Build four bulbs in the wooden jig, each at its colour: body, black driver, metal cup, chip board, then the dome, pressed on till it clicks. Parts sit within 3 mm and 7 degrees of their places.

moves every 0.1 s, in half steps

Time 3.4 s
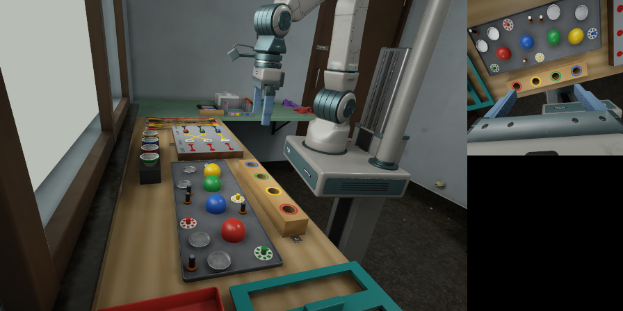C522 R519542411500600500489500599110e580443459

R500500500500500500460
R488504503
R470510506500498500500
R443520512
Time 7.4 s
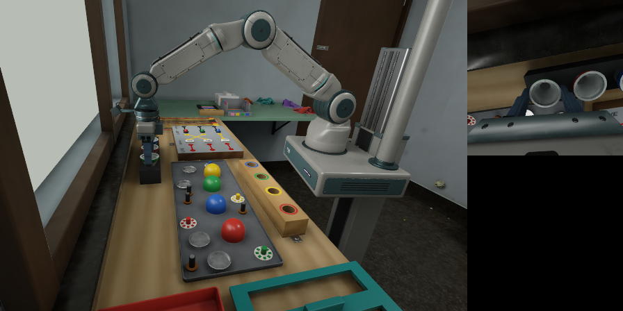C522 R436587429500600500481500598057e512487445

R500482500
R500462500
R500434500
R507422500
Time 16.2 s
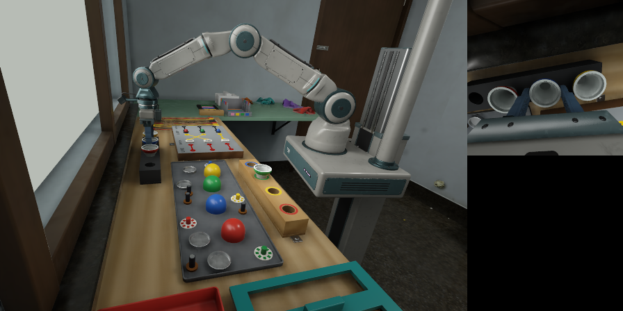C522 R424586467500600500481500598057e506493464

R500434500
R506422498
R539426490
R577444482
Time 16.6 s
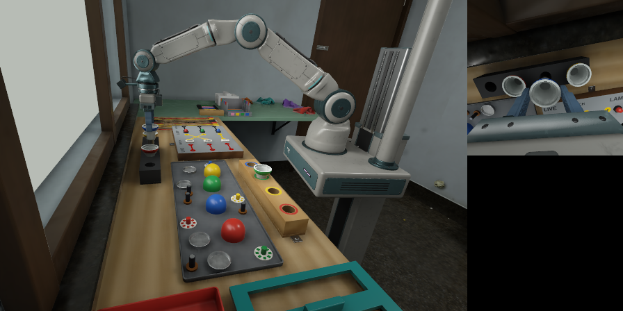C522 R427572466500600500481500598057e511484464

R602462476
R610478473
R612490472
R613494474
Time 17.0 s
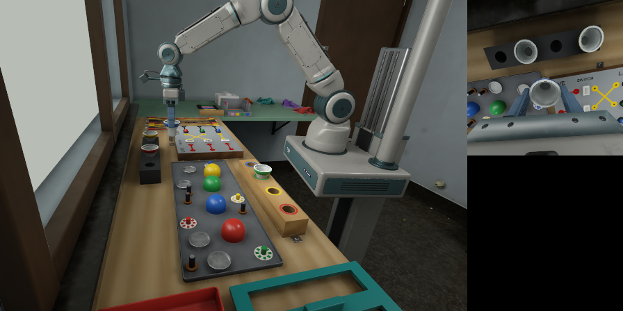C522 R449566461499600500481500598057e527466461

R615496473
R615498473
R613500471
R612502472
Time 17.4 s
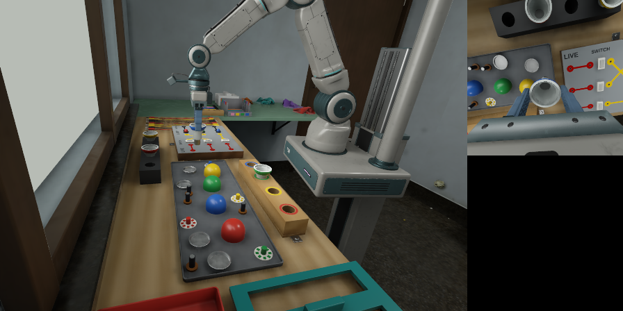C522 R473566455499600500481500598057e544454460

R612504472
R613506474
R613510474
R612512472
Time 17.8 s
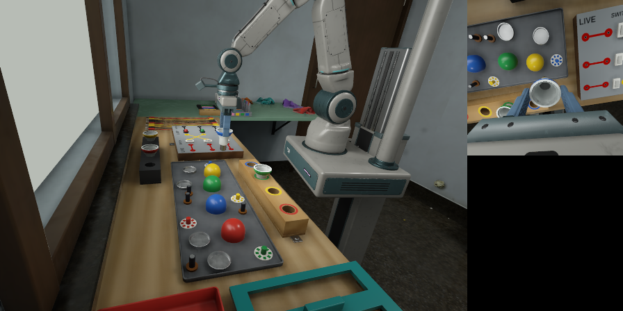C522 R497567449499600500481500598057e560448459

R607516473
R601520475
R577524482
R548524489
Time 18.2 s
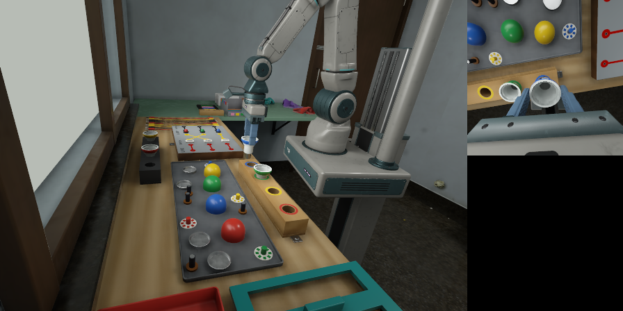C522 R517571444499600500481499598057e571445460

R521516495
R507506500
hold
R500500500
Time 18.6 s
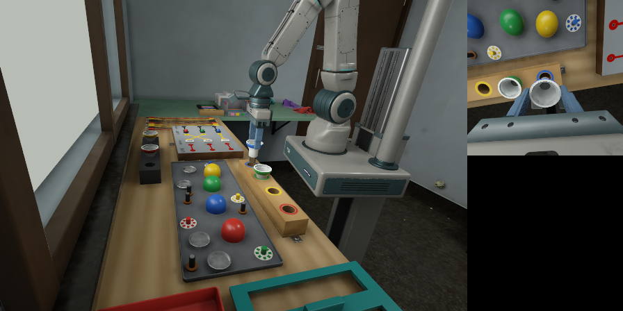C522 R520574444500600500481500598057e571445460

R499504498
R497520499
R498538501
R498546501
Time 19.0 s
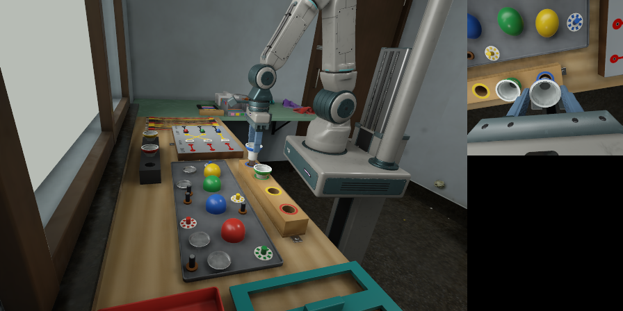C522 R520578444500600500481500598057e566446458

R500544500
R500538500
R500532500
R500518500
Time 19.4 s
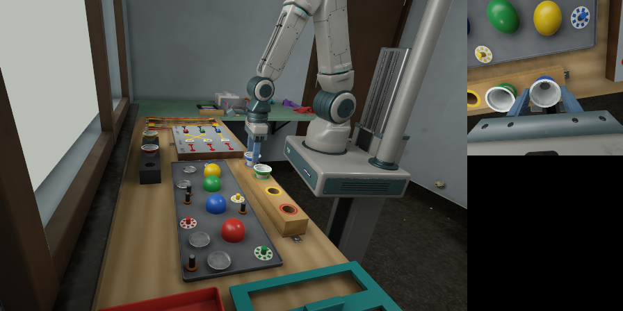C522 R520586444500600500481500598057e557449455

R501506502
hold
hold
R500500500500500500513
